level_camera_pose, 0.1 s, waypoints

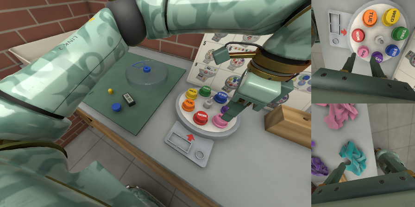R 543 112 -194, 0 100 0, -52 0 -85, 110. L 201 228 166, 0 100 0, 62 0 78, 43. Base. Head 32 50. Camera 330, 0 77 64, 100 0 0
R636528201500600500448500415110 L550557292500600500562500578043 B500500500 E500500

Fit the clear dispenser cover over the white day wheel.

L550557292499600500561501579043 B468488498 E496501
